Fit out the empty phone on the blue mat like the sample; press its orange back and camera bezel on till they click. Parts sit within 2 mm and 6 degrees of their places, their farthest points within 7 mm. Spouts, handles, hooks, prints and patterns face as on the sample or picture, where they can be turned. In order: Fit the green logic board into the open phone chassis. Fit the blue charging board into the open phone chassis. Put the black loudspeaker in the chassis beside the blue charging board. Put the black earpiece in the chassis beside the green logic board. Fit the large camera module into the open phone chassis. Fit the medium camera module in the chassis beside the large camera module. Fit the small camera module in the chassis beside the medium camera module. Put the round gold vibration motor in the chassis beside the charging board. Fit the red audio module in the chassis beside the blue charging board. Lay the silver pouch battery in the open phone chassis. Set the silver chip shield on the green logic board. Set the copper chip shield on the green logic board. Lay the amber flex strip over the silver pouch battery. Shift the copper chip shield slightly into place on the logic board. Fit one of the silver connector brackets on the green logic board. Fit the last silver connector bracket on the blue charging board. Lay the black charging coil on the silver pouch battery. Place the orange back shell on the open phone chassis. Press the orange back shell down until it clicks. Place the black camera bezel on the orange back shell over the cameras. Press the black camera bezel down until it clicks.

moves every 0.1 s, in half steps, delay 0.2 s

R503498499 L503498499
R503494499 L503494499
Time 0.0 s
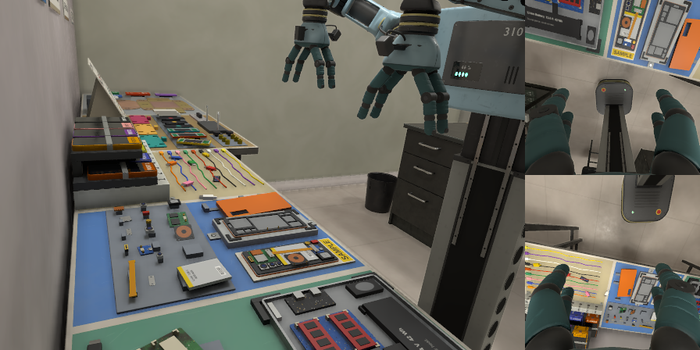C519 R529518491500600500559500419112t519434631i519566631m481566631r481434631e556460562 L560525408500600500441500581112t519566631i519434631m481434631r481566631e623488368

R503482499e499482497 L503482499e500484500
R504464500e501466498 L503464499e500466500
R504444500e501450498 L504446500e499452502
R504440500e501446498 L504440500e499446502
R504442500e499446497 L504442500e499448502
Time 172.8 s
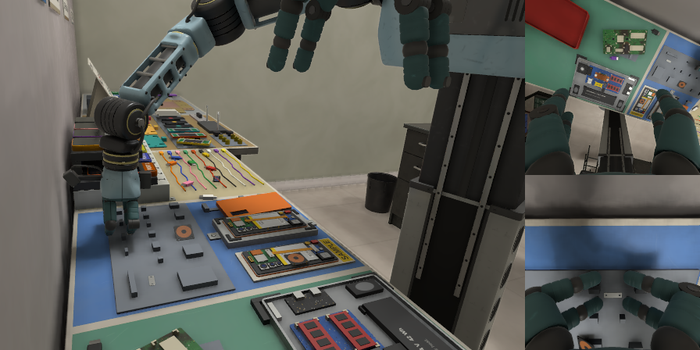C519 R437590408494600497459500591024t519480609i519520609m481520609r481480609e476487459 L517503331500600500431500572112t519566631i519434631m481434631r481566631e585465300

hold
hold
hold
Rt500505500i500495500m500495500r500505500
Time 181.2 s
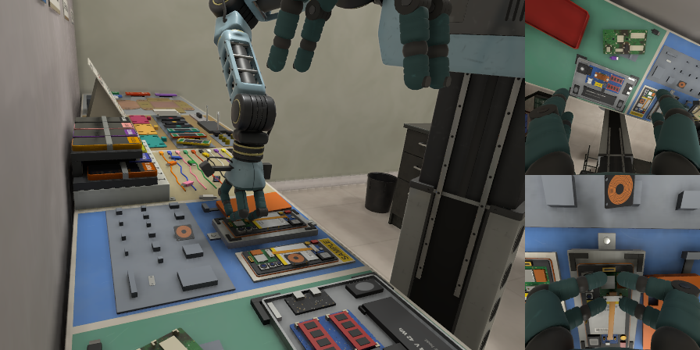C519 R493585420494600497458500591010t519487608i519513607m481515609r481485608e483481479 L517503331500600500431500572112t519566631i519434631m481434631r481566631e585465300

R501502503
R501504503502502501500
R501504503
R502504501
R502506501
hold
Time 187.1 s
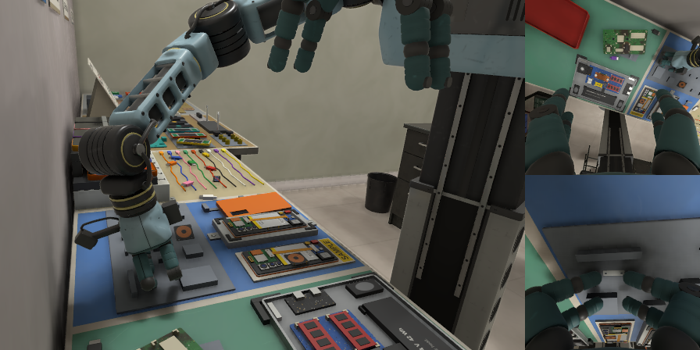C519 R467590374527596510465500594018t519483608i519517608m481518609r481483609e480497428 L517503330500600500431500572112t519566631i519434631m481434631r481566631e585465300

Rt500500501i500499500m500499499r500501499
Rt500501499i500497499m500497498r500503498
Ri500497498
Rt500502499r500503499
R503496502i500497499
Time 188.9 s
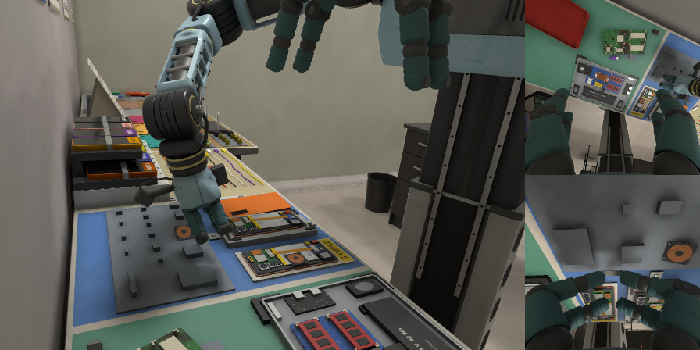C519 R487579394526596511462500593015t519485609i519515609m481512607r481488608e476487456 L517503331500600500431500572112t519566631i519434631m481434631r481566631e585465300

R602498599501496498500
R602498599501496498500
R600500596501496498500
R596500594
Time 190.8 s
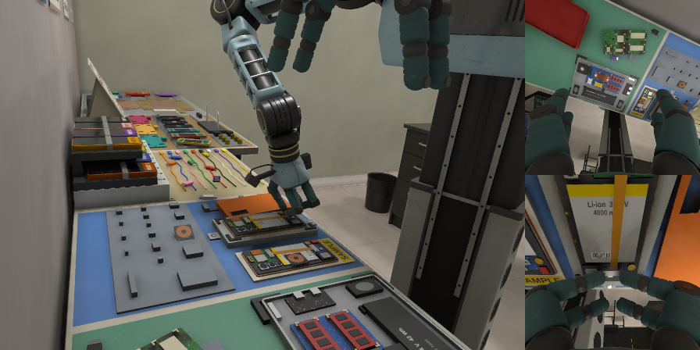C519 R523584432526596513458499591015t519485609i519515609m481512607r481488608e484483479 L517503331500600500431500572112t519566631i519434631m481434631r481566631e585465300

R502506501
R502506501
R503506499
R503506499
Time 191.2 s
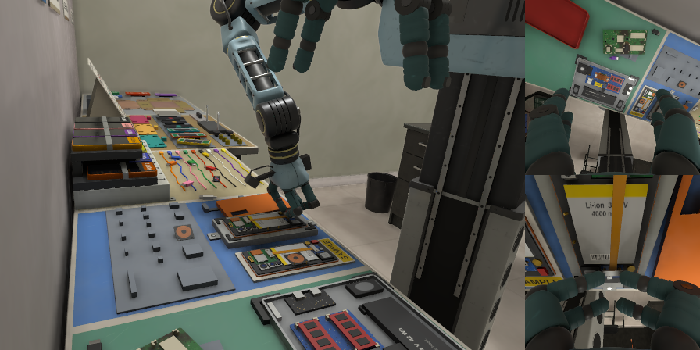C519 R523584432526596513458499591015t519485609i519515609m481512607r481488608e484483479 L517503331500600500431500572112t519566631i519434631m481434631r481566631e585465300

hold
hold
hold
hold
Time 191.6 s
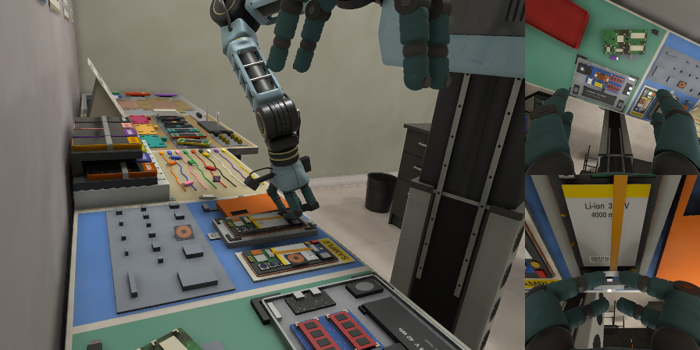C519 R523585432526596513458499591015t519485609i519515609m481512607r481488608e484484478 L517503331500600500431500572112t519566631i519434631m481434631r481566631e585465300

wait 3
Rt500501500i500498499
Rt500499500i500500499
Rt500498500i500502500m500502500r500498500
Rt500497500i500503500m500503500r500497500
Rt500498500i500502500
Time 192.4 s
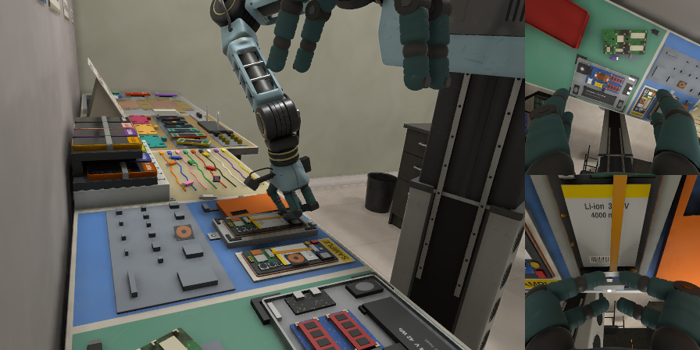C519 R523585432526596513458499591016t519484609i519515608m481513607r481488608e484484478 L517503331500600500431500572112t519566631i519434631m481434631r481566631e585465300

Ri500501500
R503494499
R503486499498498499500
R497478498498494499500m500501500r500498500
R486472497501486498500m500502501r500498501
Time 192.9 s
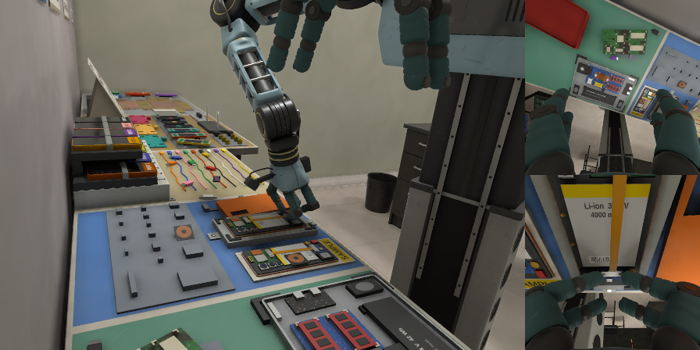C519 R523585432526596513458499591019t519482609i519517608m481515607r481485608e484484478 L517503331500600500431500572112t519566631i519434631m481434631r481566631e585465300

R470474492501476498500r500498501
R454480488504466498500m500502501
R443486484504460498500i500500501m500501501r500499501
R439492482505454496500
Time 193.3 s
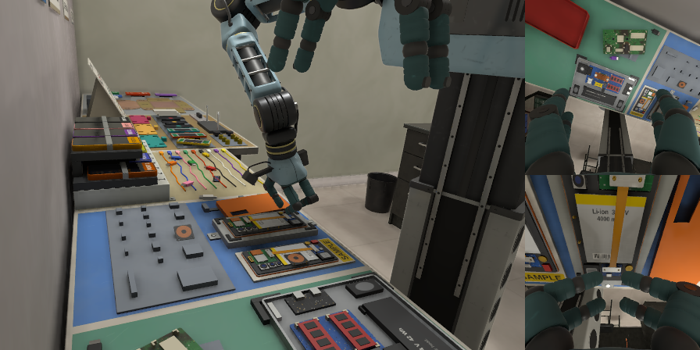C519 R520581431526595515450500587019t519482609i519517608m481517608r481483608e484482479 L517503331500600500431500572112t519566631i519434631m481434631r481566631e585465300

R439494482505452496500e480504466
R441498483504452498500r500499500e480506461
R443498484504452498500e480504461
R445498483504452498500
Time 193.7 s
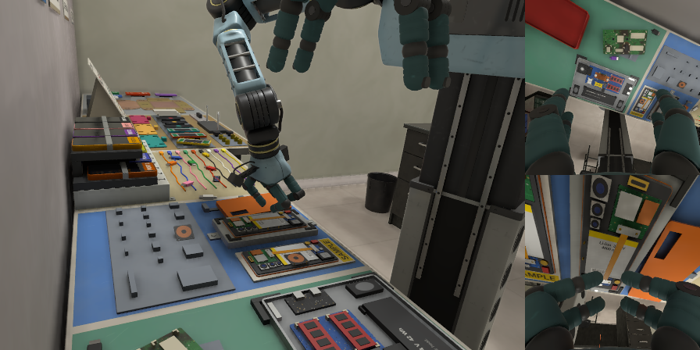C519 R509580428523594524429500571020t519482609i519518609m481517609r481483609e481482474 L516503331500600500431500572112t519566631i519434631m481434631r481566631e585466300

R445498483504452498500
R445498483505452498500
R446500486504452500500
R447500484504452500500
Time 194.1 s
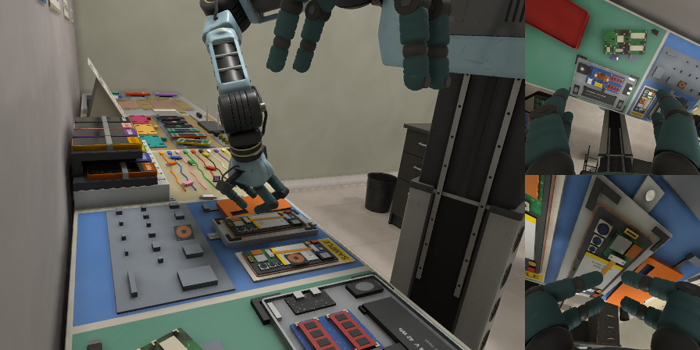C519 R499580425517593531413500549019t519482609i519517609m481518609r481482609e478483468 L517503331500600500431500572112t519566631i519434631m481434631r481566631e585466300

R447498484504452500500
R447498484504450500500
R446498486506452501500
R446498486506452501500
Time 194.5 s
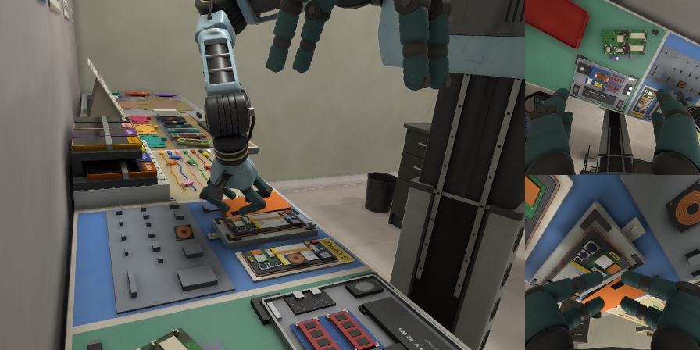C519 R491580423510592537403500526019t519482609i519517609m481518609r481482609e477484464 L517503331500600500431500572112t519566631i519434631m481434631r481566631e585466300

R444500485506452501500
R443498484506452501500
R441500483505452503500
R438500483505454503500
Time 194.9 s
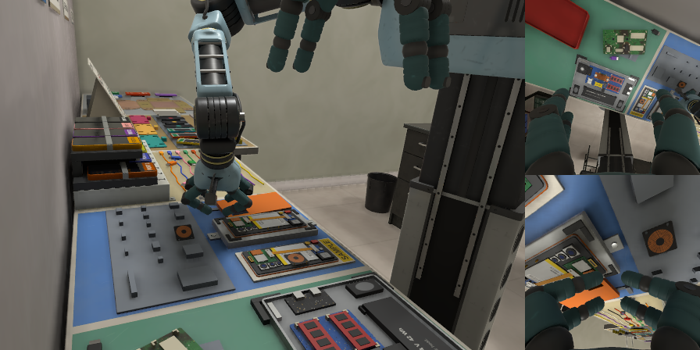C519 R480580420497591541400499495019t519482609i519517609m481518609r481482609e475484458 L517503331500600500431500572112t519566631i519434631m481434631r481566631e585466300

R443502484503456502500
R448506487503464502500
R460510489501472503500
R478516494501482503500
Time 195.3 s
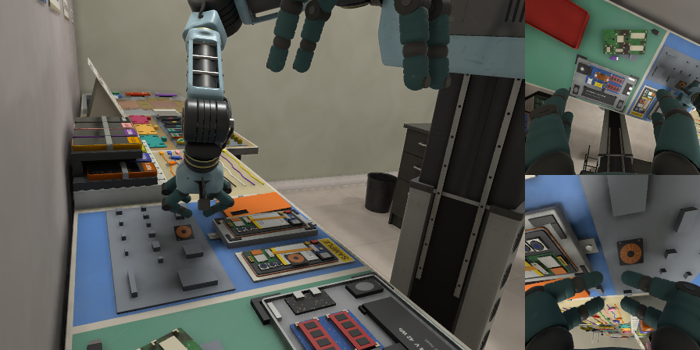C519 R469580417486590542405499469019t519482609i519517609m481518609r481482609e475484455 L517503331500600500431500572112t519566631i519434631m481434631r481566631e585466300

R490514497
hold
hold
hold
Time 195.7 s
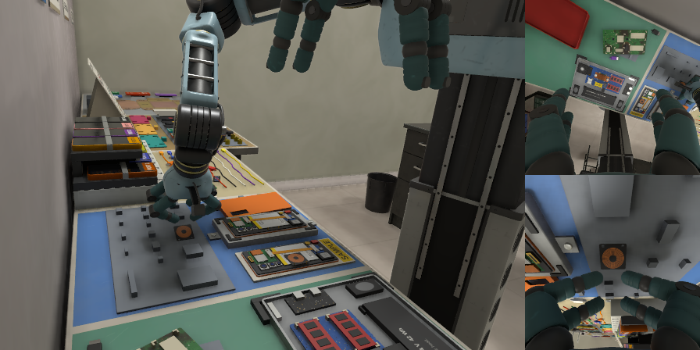C519 R465583416481589541409499459019t519482609i519517609m481518609r481482609e475485453 L517503331500600500431500572112t519566631i519434631m481434631r481566631e585466300

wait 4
R503504499501500498500t500494500i500506500m500506500r500494500
R503510499
R503516499
R503516499501500498500r500498500
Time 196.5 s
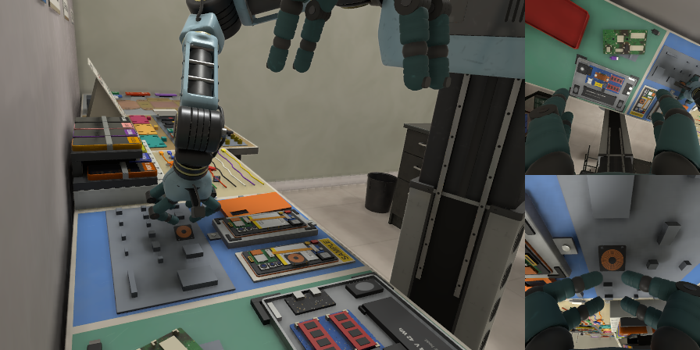C519 R465583416481589541409499459025t519479609i519520609m481520609r481479609e475486453 L517503331500600500431500572112t519566631i519434631m481434631r481566631e585466300

R502514501
R504510500
hold
R503502499
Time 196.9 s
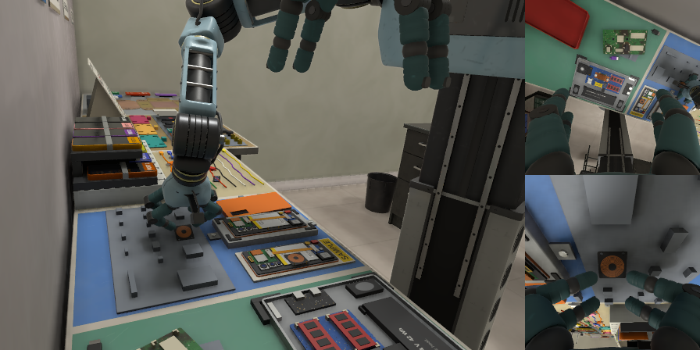C519 R465586416482589541409500459031t519476609i519523609m481523609r481476609e475487452 L517503331500600500431500572112t519566631i519434631m481434631r481566631e585466300

hold
hold
hold
Rt500505500i500495500m500495500r500505500
hold
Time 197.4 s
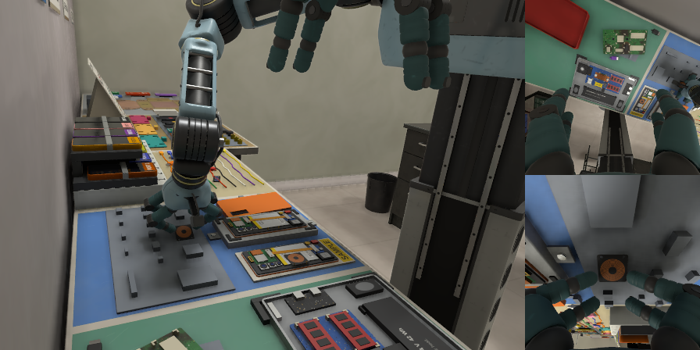C519 R465587416482589541409500459031t519476609i519523609m481523609r481476609e475487451 L517503331500600500431500572112t519566631i519434631m481434631r481566631e585466300

Rt500505500i500495500m500495500r500505500
Rt500501500i500499499m500499500r500501500
Rt500502499i500496498m500497498r500504498
Ri500495497m500496498r500504498
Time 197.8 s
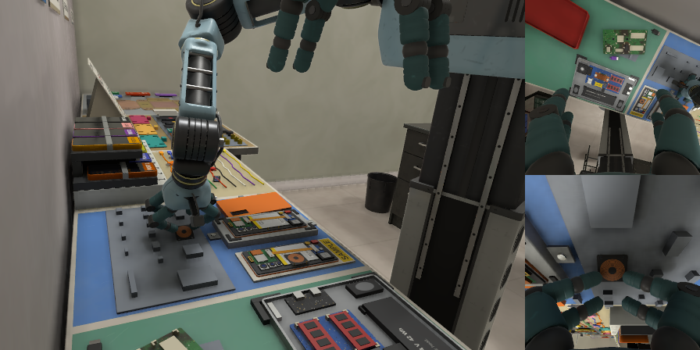C519 R465587416482589541409500459022t519481609i519519609m481519609r481481609e475487451 L517503331500600500431500572112t519566631i519434631m481434631r481566631e585466300

Rt500503498
hold
R502496501
R502490501t500503499
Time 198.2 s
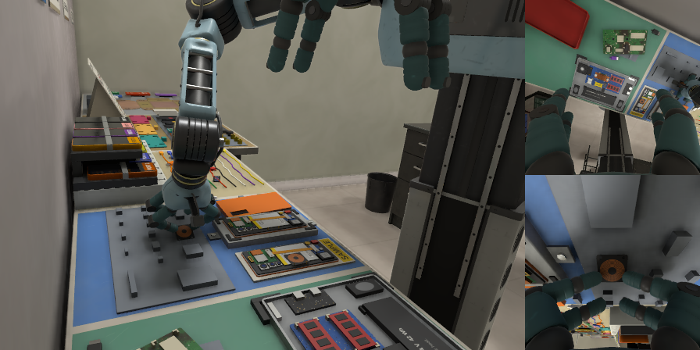C519 R465587416482589541409500459022t519481609i519519609m481515607r481485607e475487451 L517503331500600500431500572112t519566631i519434631m481434631r481566631e585466300

R504482500r500501500
R512472502497500498500
R522464506492500498500
R544466511487500495500
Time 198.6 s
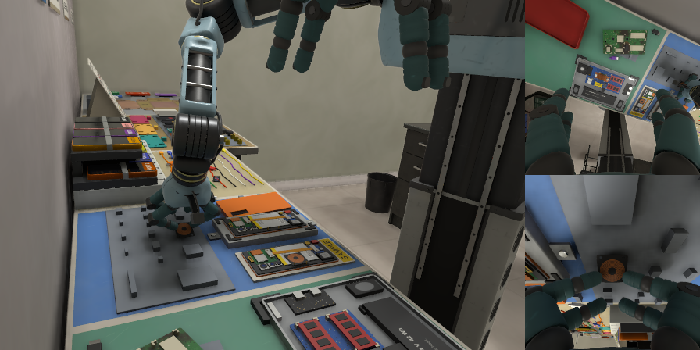C519 R465584416482589541409500459022t519481609i519519609m481515607r481486607e475486453 L517503331500600500431500572112t519566631i519434631m481434631r481566631e585466300

R567474515483500493500
R591484522476500489500
R607492526471498486500
R618496527467498486500
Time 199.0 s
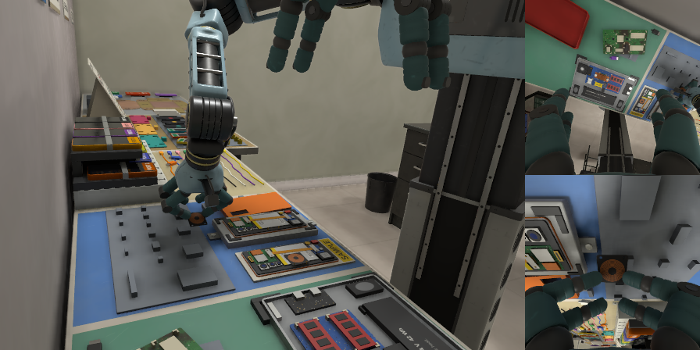C519 R474580418485593532409500459022t519481609i519519609m481515607r481486607e476483461 L517503331500600500431500572112t519566631i519434631m481434631r481566631e585466300

R622498528465498485500
R617500525468498484500
R606506523471500486500
R586516519477500487500
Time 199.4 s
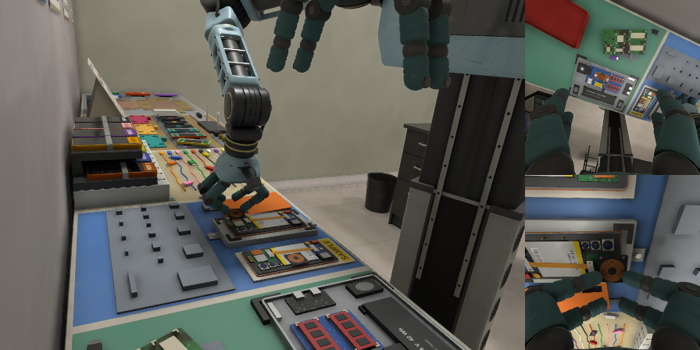C519 R494580422493599514409499458022t519481609i519519609m481515607r481486607e480480474 L517503331500600500431500572112t519566631i519434631m481434631r481566631e585466300

R565524516483500490500
R538528510e502506501
R520524505e496506491
R507516499
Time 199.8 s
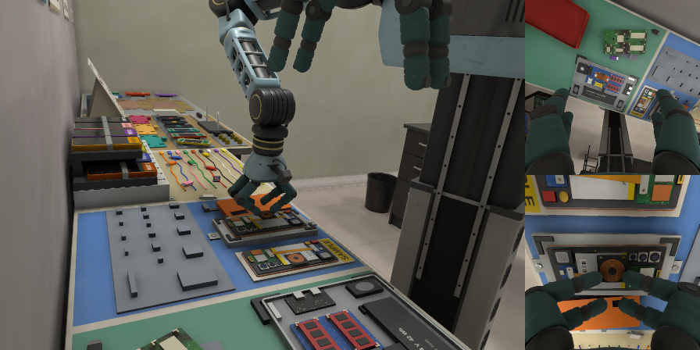C519 R505583425499600503409500458022t519481609i519519609m481515607r481486607e483481479 L517503331500600500431500572112t519566631i519434631m481434631r481566631e585466300

R504506500498500499500
R502502501
hold
hold
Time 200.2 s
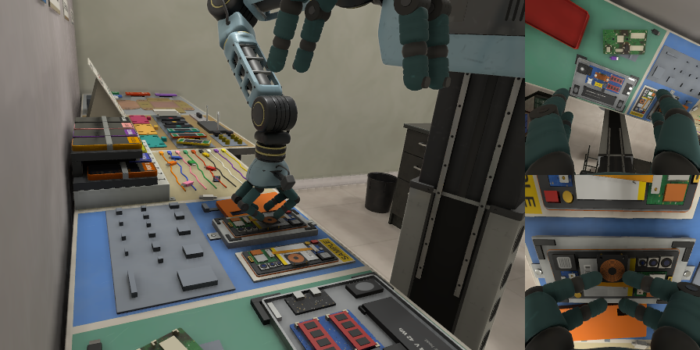C519 R506585425500600502409500458022t519481609i519519609m481515607r481486607e483481478 L516503330500600500431500572112t519566631i519434631m481434631r481566631e585465300

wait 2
R503500499
R503502499501498503500
R504506500
R504506500
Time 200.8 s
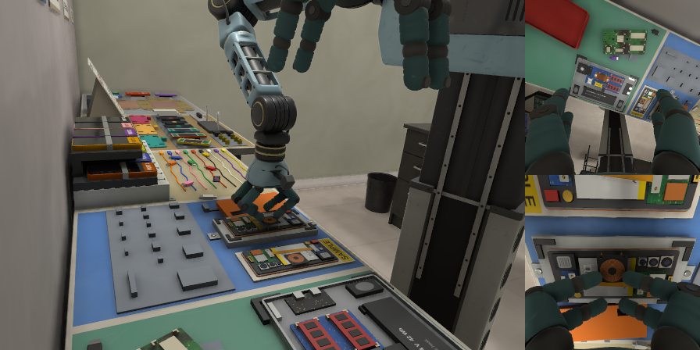C519 R506585425499600502409500457022t519481609i519519609m481515607r481486607e483481478 L517503331500600500431500572112t519566631i519434631m481434631r481566631e585465300

R503506499
R503504499
hold
R502502501
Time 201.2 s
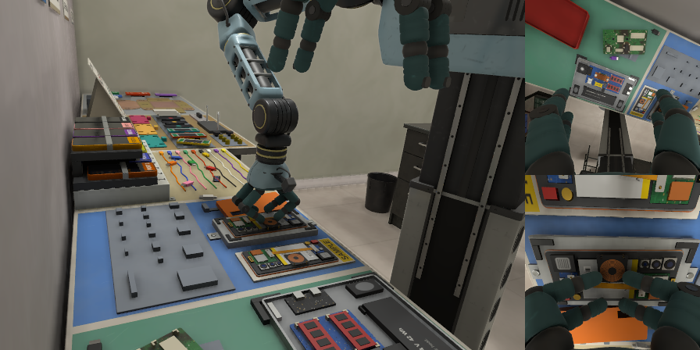C519 R506586425499600502410500457022t519481609i519519609m481515607r481486607e482482477 L517503331500600500431500572112t519566631i519434631m481434631r481566631e585465300

hold
hold
hold
hold
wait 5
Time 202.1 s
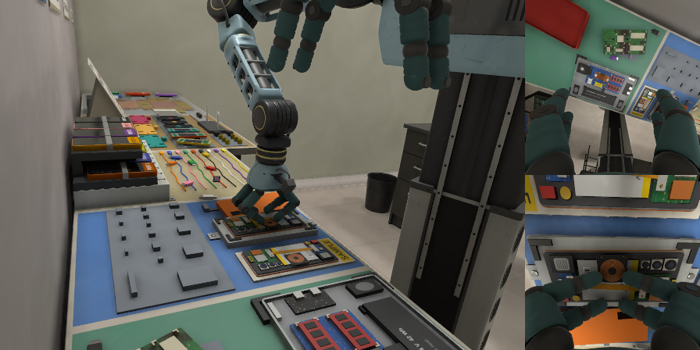C519 R506587425499600502410500457022t519481609i519519609m481515607r481486607e482482477 L517503331500600500431500572112t519566631i519434631m481434631r481566631e585465300

Rt500502499i500498499
Rt500501500i500501500
Rt500498500i500502500m500502500r500498500
Rt500496500i500504500m500504500r500496500
Ri500503500
R503500499
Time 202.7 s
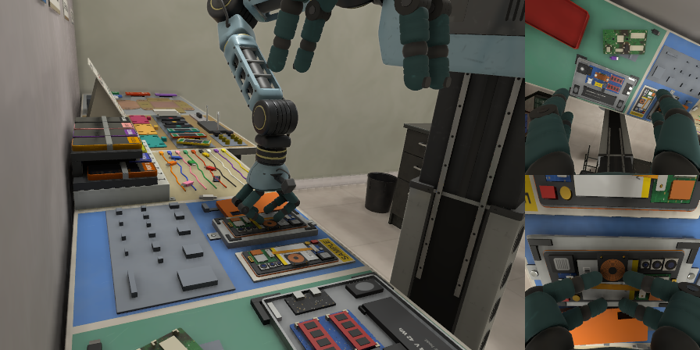C519 R506587425499600502410500457023t519481609i519520609m481516607r481485607e482482477 L517503331500600500431500572112t519566631i519434631m481434631r481566631e585465300

hold
Rt500499500i500501500
R503496499
R503490499
R502480501m500501500r500499500
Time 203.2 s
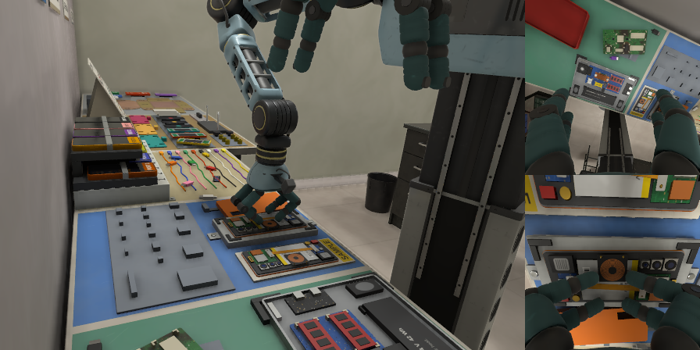C519 R506587425499600502410500457029t519478609i519522609m481519607r481482607e482482477 L517503331500600500431500572112t519566631i519434631m481434631r481566631e585465300

R502474501t500501500i500499500m500502501r500497501
R503474499m500502501
Rm500502501r500497501
Rm500502501r500498501
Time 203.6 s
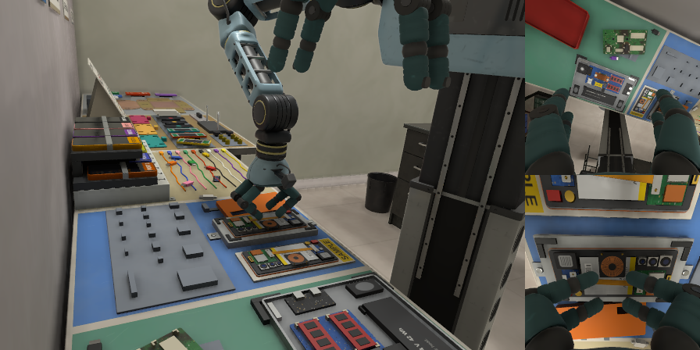C519 R506583425498600502410499457028t519478609i519522609m481520608r481480608e483480478 L517503331500600500431500572112t519566631i519434631m481434631r481566631e585465300

hold
Rm500501501
hold
R502498501t500495502i500505502m500505502r500495502
R502490501t500484512i500518514m500518514r500482514
R502484501500502500500t500476520i500523521m500523521r500477521
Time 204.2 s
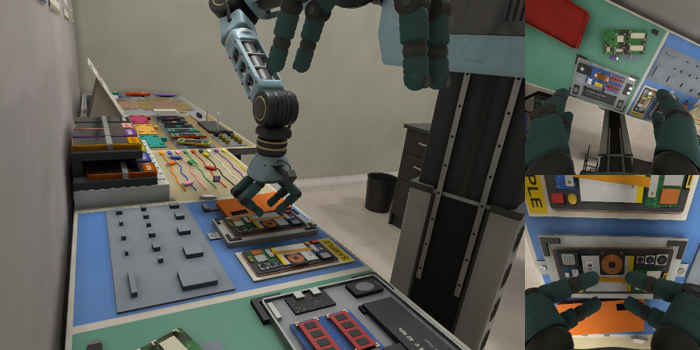C519 R506583425499600502410500457030t519477609i519522609m481523609r481477609e483480479 L517503331500600500431500572112t519566631i519434631m481434631r481566631e585465300

R501478503502510501500t500479518
R500476504501518503500i500514510m500514510r500486510
R498476512502530504500t500496503m500507504
R494478519502538504500t500499501
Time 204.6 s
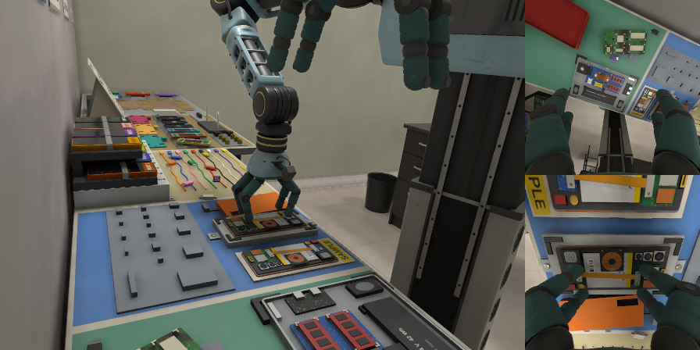C519 R506580425499600502409500459075t519453629i519544628m481544629r481456628e484479480 L517503331500600500431500572112t519566631i519434631m481434631r481566631e585465300

R492482526502544504500
R489486528502546504500
R490490529502548504500
R489494528504548505500
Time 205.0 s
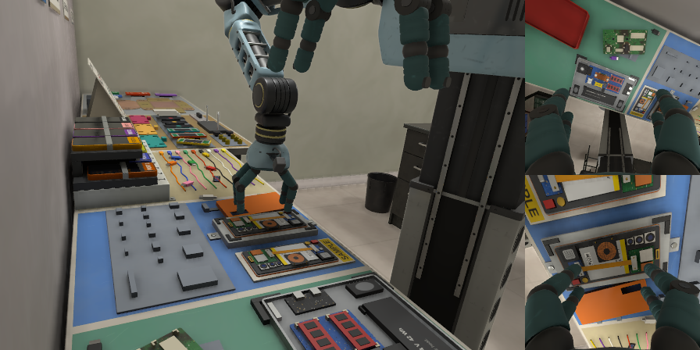C519 R504577429497600504401498483083t519451631i519550631m481550631r481450631e486476485 L517503331500600500431500572112t519566631i519434631m481434631r481566631e585465300

R490496526504548505500
R490498526504548505500
R490498526504548505500
R491498527505548503500
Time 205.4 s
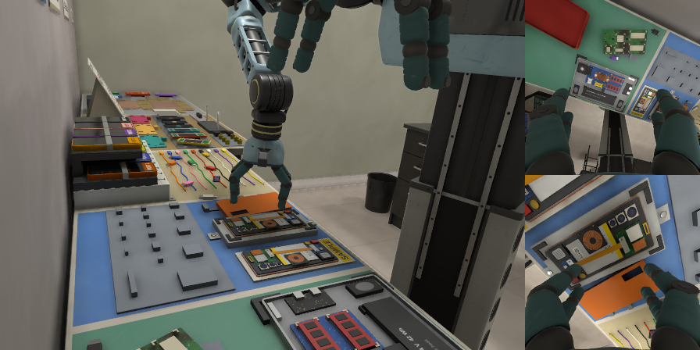C519 R502576433496600507400496507083t519451631i519550631m481550631r481450631e488474487 L517503331500600500431500572112t519566631i519434631m481434631r481566631e585465300

R490498526505548503500
R490498526505548503500
R490498526505548503500
R489500528505548503500
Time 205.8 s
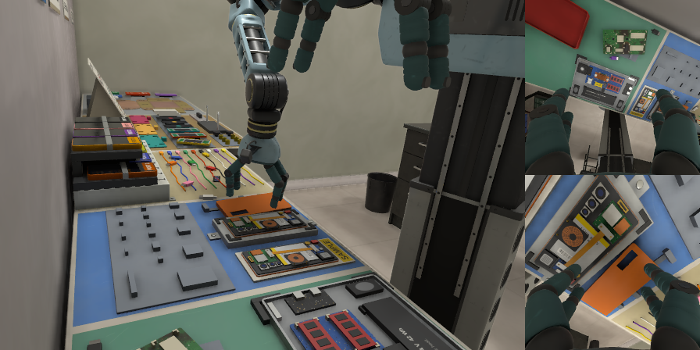C519 R500576438497599510406494535083t519451631i519550631m481550631r481450631e490472489 L517503331500600500431500572112t519566631i519434631m481434631r481566631e585465300

R489500528506548501500
R489500528504548500500
R489500528504548500500
R488500530504548500500
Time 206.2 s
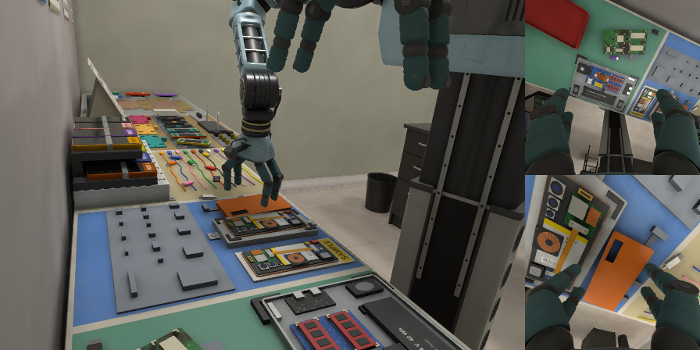C519 R498576443500599514422491562083t519451631i519550631m481550631r481450631e492470492 L517503331500600500431500572112t519566631i519434631m481434631r481566631e585465300

R489502531506546501500
R489504531506544501500e515494511
R489506528504540500500
R492508523503534499500
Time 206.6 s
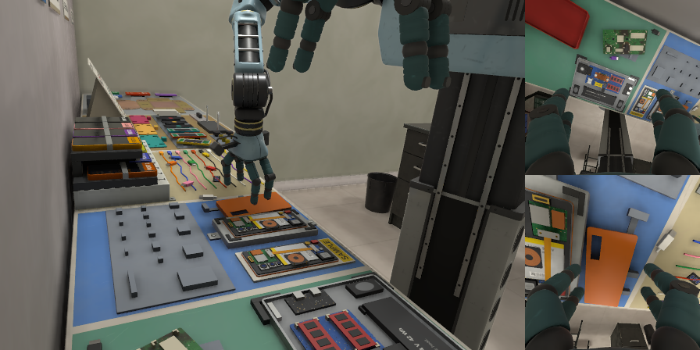C519 R495576448504599516441489580083t519451631i519550631m481550631r481450631e494468493 L517503331500600500431500572112t519566631i519434631m481434631r481566631e585465300

R494512515503522499500
R500514509503512499500
hold
R502504501
